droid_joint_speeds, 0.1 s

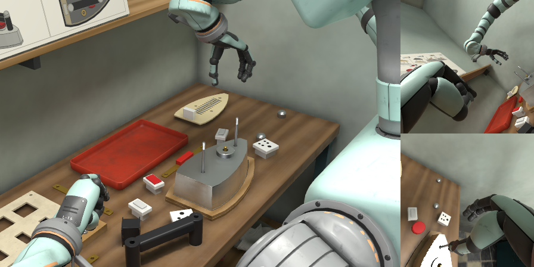R joints 136 61 -122 96 -114 131 -65, 493 -283 210, 0 0 -100, -46 -89 0, 51, tips 13 8 105, 20 71 105, 5 71 105. L joints 33 79 -35 125 13 24 47, 451 131 166, 34 -78 -53, -20 49 -85, 0, tips 18 -37 67, 15 -39 104, 5 -37 62. Torso joints 173. Base. Camera -43 596 650, 49 -72 -49, -82 -58 3

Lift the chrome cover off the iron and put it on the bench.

[-0.07, -0.11, 0.25, 0.08, 0.26, 0.18, 0.51, 0.36, 0.000, 0.000, 0.000, 0.000, 0.000, 0.000, 0.000, 0.000, 0.000, 0.01, 0.00, -0.01, 0.00, 0.00, -0.01, 0.01, 1.00, 0.000, 0.000, 0.000, 0.000, 0.000, 0.000, 0.000, 0.000, 0.000, 0.000, 0.000, 0.000, 0.00]
